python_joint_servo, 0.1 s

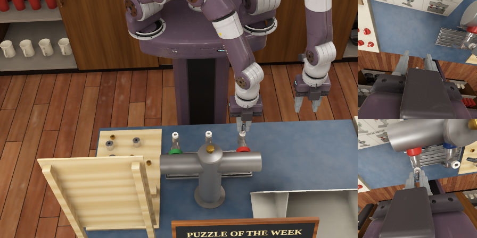R joints -44 46 11 89 0 34 43, 385 120 271, 0 0 -100, 1 -100 0, 15. L joints 23 15 29 112 -1 24 -23, 352 316 317, -1 0 -100, -1 -100 0, 44. Torso joints 840. Base. Camera 1235 -33 1326, -64 -4 -76, 0 100 -5
right.servo_j([-0.760, 0.807, 0.191, 1.550, -0.002, 0.597, 0.756])
right.gripper.move(0.015)
left.servo_j([0.404, 0.265, 0.510, 1.953, -0.011, 0.417, -0.405])
left.gripper.move(0.044)
torso.move(0.840)
base.move(0.000, 0.000, 0.000)

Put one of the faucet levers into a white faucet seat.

right.servo_j([-0.760, 0.808, 0.191, 1.549, -0.004, 0.600, 0.758])
right.gripper.move(0.024)
left.servo_j([0.405, 0.265, 0.510, 1.953, -0.011, 0.417, -0.406])
